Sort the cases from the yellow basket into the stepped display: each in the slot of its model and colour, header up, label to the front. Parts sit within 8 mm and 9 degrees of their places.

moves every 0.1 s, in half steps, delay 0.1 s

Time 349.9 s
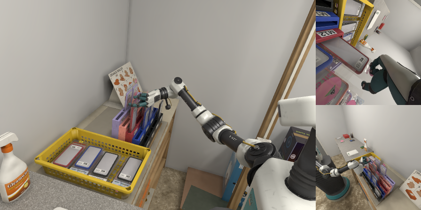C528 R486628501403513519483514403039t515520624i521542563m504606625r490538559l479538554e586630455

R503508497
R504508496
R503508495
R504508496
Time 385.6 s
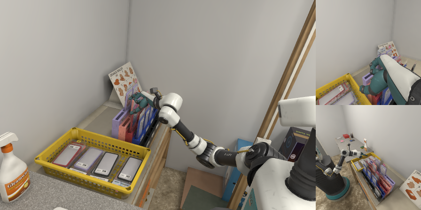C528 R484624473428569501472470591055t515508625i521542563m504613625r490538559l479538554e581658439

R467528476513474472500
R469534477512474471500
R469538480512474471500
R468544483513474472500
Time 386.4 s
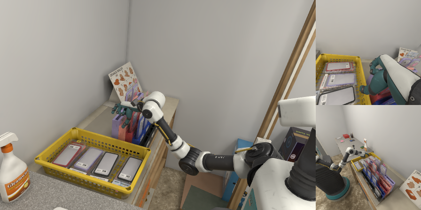C528 R472642466462592493430477568055t515508625i521542563m504613625r490538559l479538554e560658427

R469560490510472472500
R471560491511472474500
R472560493511472474500
R475558493511474477500
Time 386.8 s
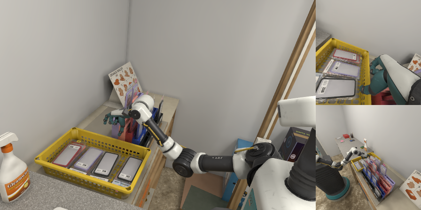C528 R466655464482598494415487551055t515508625i521542563m504613625r490538559l479538554e552656422

R479548492510478481500
R486540494508484485500
R492526494506488489500
hold
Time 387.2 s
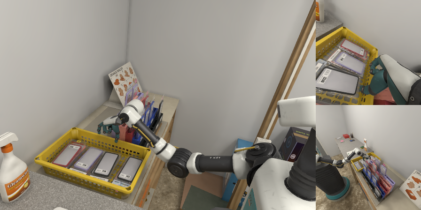C528 R462666464497600499407498536055t515508625i521542563m504613625r490538559l479538554e546654418

R500498497
R501496499500500500500
hold
hold
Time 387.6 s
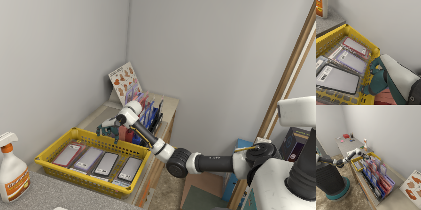C528 R462668463500600500406500534055t515508625i521542563m504613625r490538559l479538554e545653417

hold
B496497503
B488490510
B479482518
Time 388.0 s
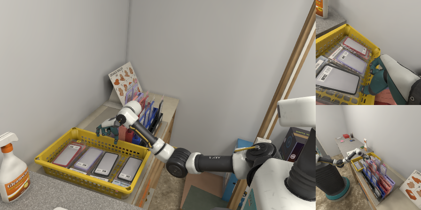C528 R461668463500600500406500533055t515508625i521542563m504613625r490538559l479538554e545653417

B474477523
B474477522
B479482517
B488489510
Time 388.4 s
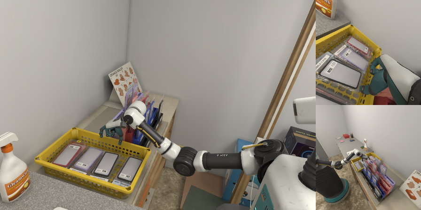C528 R467668462500600500404500527055t515508625i521542563m504613625r490538559l479538554e552653420

R489498488
hold
hold
hold
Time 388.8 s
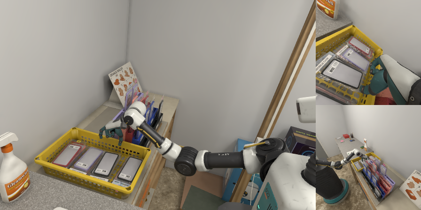C528 R466668460500600500403500526055t515508625i521542563m504613625r490538559l479538554e553653420

hold
hold
hold
hold
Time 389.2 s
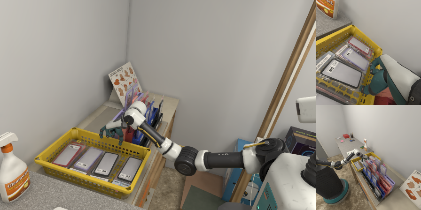C528 R467668461500600500404500526055t515508625i521542563m504613625r490538559l479538554e554653421

hold
hold
Rt500502500m500495501
hold
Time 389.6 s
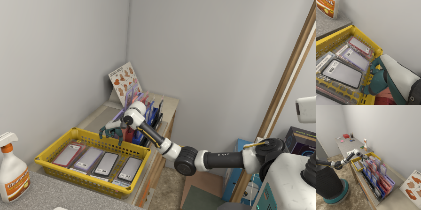C528 R467668461500600500403500526055t515508625i521542563m504613625r490538559l479538554e554653421

hold
Rm500497500
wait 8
R504496499
hold
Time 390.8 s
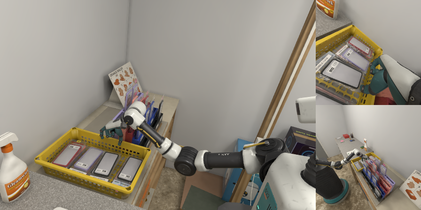C528 R467668461500600500404500526050t515509625i521542563m504607626r490538559l479538554e554653421

hold
R500496497
hold
R499498487
R499500472500498500500
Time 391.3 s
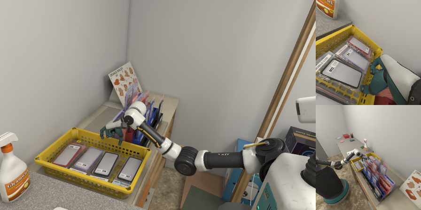C528 R467668461500600500404500526050t515509625i521542563m504607626r490538559l479538554e554653421

R499502450500496500500
R495506432500494500500
R493512415500492500500
R491514406500490500500
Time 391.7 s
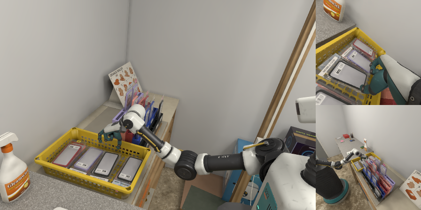C528 R466669452500600500403500524050t515509625i521542563m504607626r490538559l479538554e553656416

R491520400500488500500
R491528400500486500500
R492538413500484500500
R494548427500484500500
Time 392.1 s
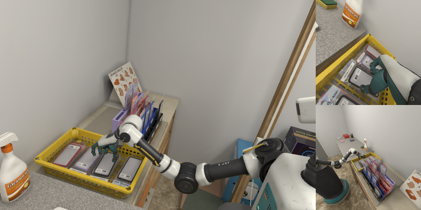C528 R464674433500600500401500516050t515509625i521542563m504607626r490538559l479538554e553662403

R497554452501488501500
R499554474
R500544492500498500500
R501530499
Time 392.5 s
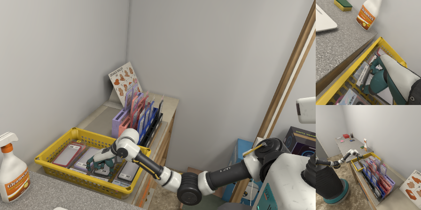C528 R463685423499600501400499508050t515509625i521542563m504607626r490538559l479538554e556666396

R501518499
R503510497
hold
hold
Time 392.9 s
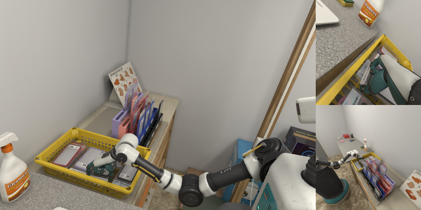C528 R463690423500600500400500507050t515509625i521542563m504607626r490538559l479538554e557668396

R501498499m499498499
hold
hold
hold
Rt499507500m500497501
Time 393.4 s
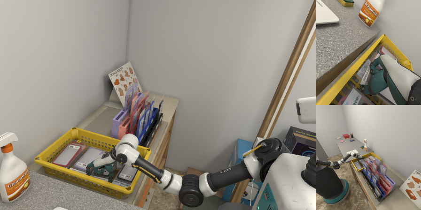C528 R463691423500600500400500507050t515509625i521542563m503606624r490538559l479538554e557668396

Rt499511499m500489501
Rt499515498
Rt499515497
Rt500512498
Rt500510499
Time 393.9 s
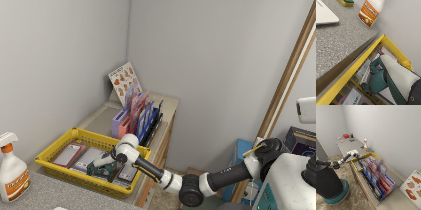C528 R463690423500600500400500508041t515516624i521542563m503602625r490538559l479538554e557668396

Rt501507500
Rt501504501m501492501
hold
hold
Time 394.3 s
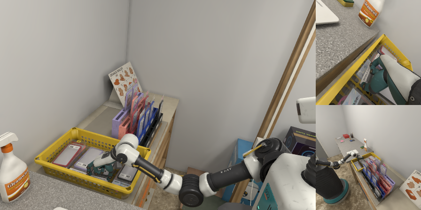C528 R463690423500600500400500508040t515517624i521542563m503603625r490538559l479538554e557668396

hold
R501490499496500501500t500496499
R500482500489500502500t501494498
R498468504483502505500t501493498
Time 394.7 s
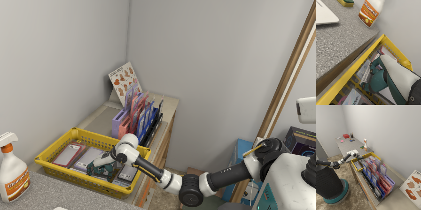C528 R463690423500600499400500507041t515516625i521542563m504601625r490538559l479538554e557668396

R496460504477504504500t501497498
R491456502474508504500t500501500
R486456499474510504500t499504501
R485460495476510506500
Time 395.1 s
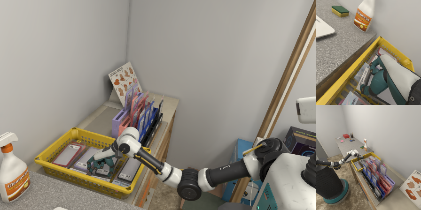C528 R461684423497599485401498510044t516510623i521542563m504596626r490538559l479538554e556665402

R490474495486506505500t500503501
hold
hold
Rt500501500
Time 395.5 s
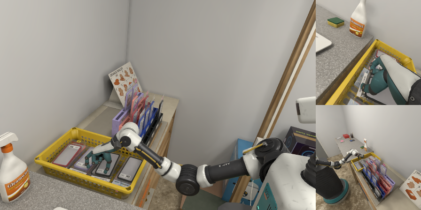C528 R459679423493596474401497515040t515514624i521542563m504596626r490538559l479538554e555663404

Rt500494500m500510499
Rm500511499
Rm500511499
Rm500508499
Rm500506499
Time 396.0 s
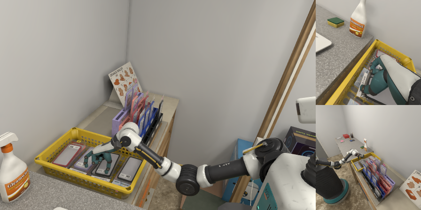C528 R459679423493596474401497515050t515509624i521542563m504606625r490538559l479538554e555663404

Rm500505500
Rm500503500
hold
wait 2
R506496495507498499500
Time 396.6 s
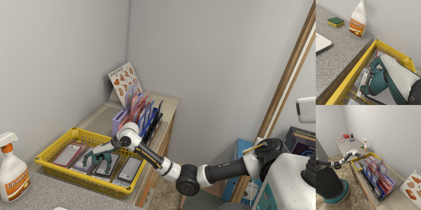C528 R459679423493596474401497515055t515508624i521542563m504613624r490538559l479538554e555663404

R509498492514498498500
R512500489523496496500
R513502488529494493500
R513506488533492492500
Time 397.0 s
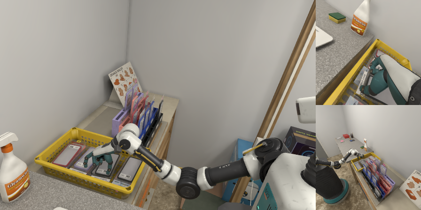C528 R460679422495599485401497513055t515508624i521542563m504613624r490538559l479538554e554664401

R512508487536492492500
R511508488536492492500
R508510491533494492500
R505522493523496496500
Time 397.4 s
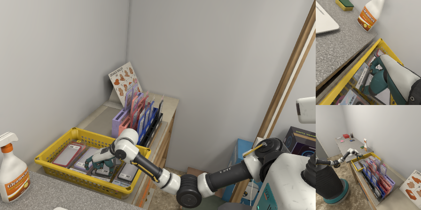C528 R463681421501600509400500507055t515508624i521542563m504613624r490538559l479538554e554665392

R503534495513498496500
R503536497
R501532499
R501528499
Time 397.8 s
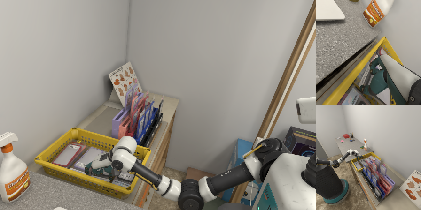C528 R463688421503598517400502506055t515508624i521542563m504613624r490538559l479538554e555667388

R501520499
R503512497
R501508499
hold
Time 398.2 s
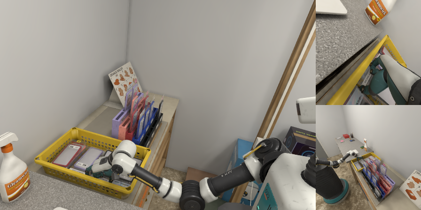C528 R463692421503598517400502506055t515508624i521542563m504613624r490538559l479538554e556668388

Rt500500501
hold
hold
hold
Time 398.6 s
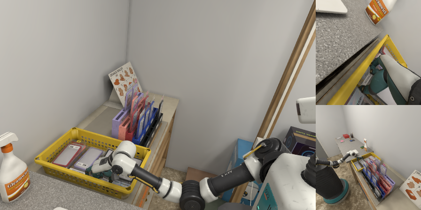C528 R463693421503598517400502506055t515508625i521542563m504613624r490538559l479538554e557668388

Rt499498500
Rt501497499m500490502
Rt501506499
Rt501514498m500490502
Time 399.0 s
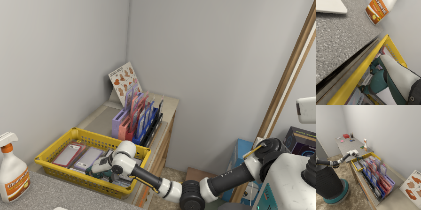C528 R463693421503598517400502506053t515507625i521542563m504609625r490538559l479538554e557668388

Rt501517498m500490501
Rt500506500m500490501
Rt499498501m500490501
Rt499495501m501490500
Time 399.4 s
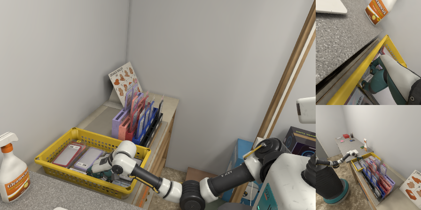C528 R463693421503598517400502506035t516521624i521542563m504598627r490538559l479538554e557668388

Rm501490500
Rm501491500
Rt500499500m501493499
Rm500497499
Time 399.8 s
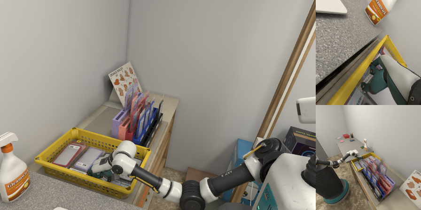C528 R463693421503598517400502506034t515517624i521542563m504589627r490538559l479538554e557668388

Rm500502498
Rm499505498
R502494496t499499500m499506498
R502480496m499505500
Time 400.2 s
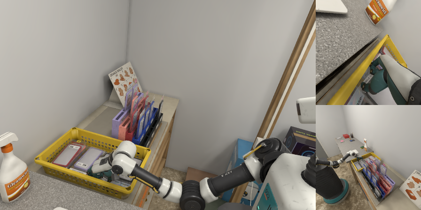C528 R463693421503598517400502506035t515516624i521542563m504590624r490538559l479538554e557668388

R500460497t499498500m500501501
R501440499t500499500
R503428500t501500500
R504418510499500501500
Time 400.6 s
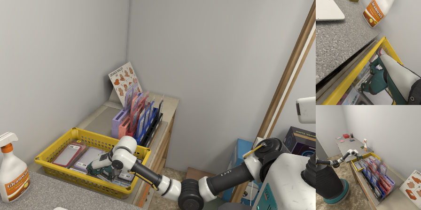C528 R463685421503598517400502506037t514515624i521542563m504592625r490538559l479538554e555667388

R507420529496504501500t500501500m500499500
R513440563493510501500
R520466595490514504500
R523482613487516504500
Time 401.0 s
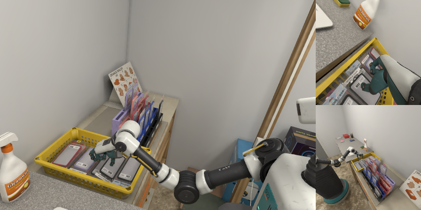C528 R465672430503599514401502510036t515516624i521542563m504591625r490538559l479538554e551662394

R523482616486516505500
R522482606487516504500
R520484595490514504500
R516486575491510502500
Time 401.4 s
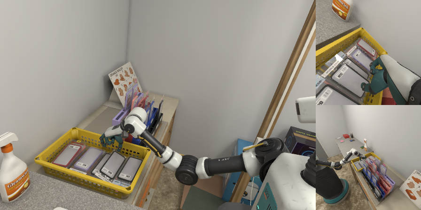C528 R469670452501600504402501521036t515516624i521542563m504591625r490538559l479538554e555659414

R513486553494508503500
R508492527
R504496510
hold
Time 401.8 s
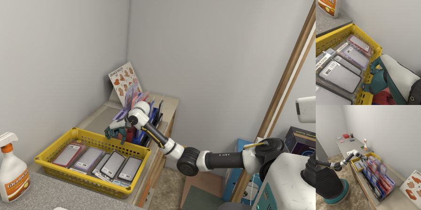C528 R471668462500600500403500526036t515516624i521542563m504591625r490538559l479538554e557655423

hold
hold
R503496497t500494500m500510500
hold
Rm500510499
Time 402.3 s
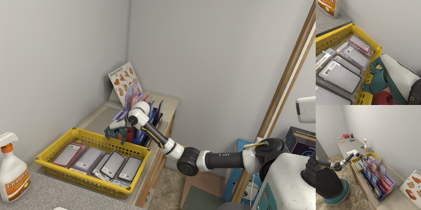C528 R471668462500600500403500526041t515513624i521542563m504596625r490538559l479538554e557655423

Rm500506500
Rm500505500
hold
Rm500502500
hold
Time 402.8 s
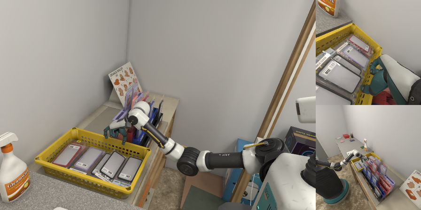C528 R471668462500600501403500526049t515510624i521542563m504605625r490538559l479538554e557655423

hold
R492498485500498503500
R480504472501496504500
R468510459501494507500
R462516451504492510500
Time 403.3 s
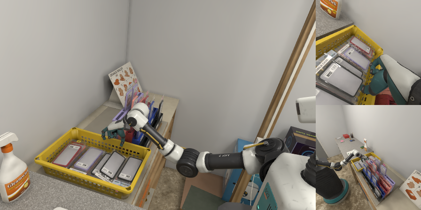C528 R468669459498600501403498524049t515510624i521542563m504606625r490538559l479538554e556656422

R460524450505490514500
R464534454505488514500
R476538468504490513500
R487538479502492509500
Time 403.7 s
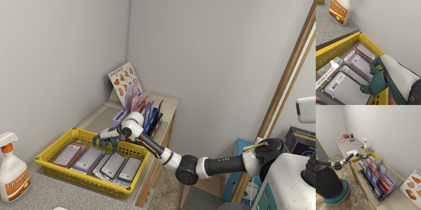C528 R460675450489599503402489517049t515510624i521542563m504606625r490538559l479538554e555659414

R496540490
R499536496
R500528497501500501500
R499520499
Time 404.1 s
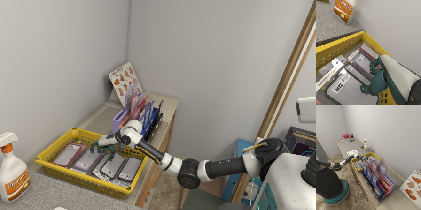C528 R458684449487599503402487514049t515510624i521542563m504606625r490538559l479538554e557662412

R496512498
R494510500
R490508501
R487504504
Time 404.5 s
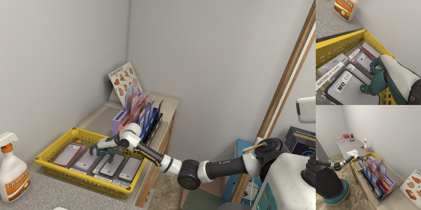C528 R457687449486599504402486514050t515509624i521542563m504606625r490538559l479538554e557663412

R483504505
R480504505
R479504503t501503501
R480504502t501505501
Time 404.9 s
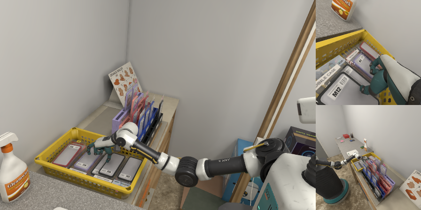C528 R453687450487599504402486514051t515508624i521542563m504606625r490538559l479538554e554659412

R480504502t501507501
R481506503
R486506502
R487496501t500500499
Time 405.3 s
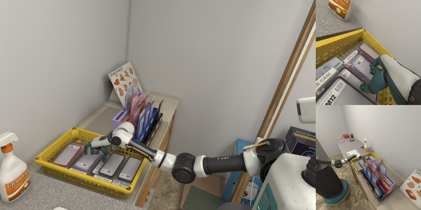C528 R449689451487599503402487514046t516513625i521542563m504606625r490538559l479538554e550654412

R496486498t499497499
R501480499t499496499
R504468499
R507458502t500498500
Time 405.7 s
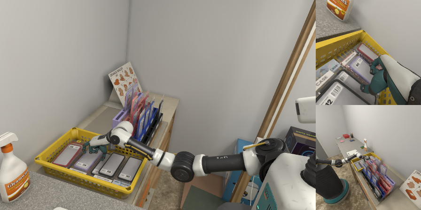C528 R448687451486599504402486514048t515511624i521542563m504606625r490538559l479538554e549653412

R508444509
R513440518
R528440528497506494500
R548450532496510490500
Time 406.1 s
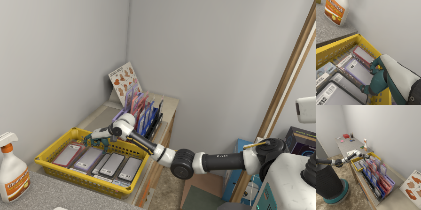C528 R450676454486599504402486514050t515509624i521542563m504606625r490538559l479538554e549651414

R558460532495512486500
R561470529495514486500
R553478523495512486500
R542484516496510490500
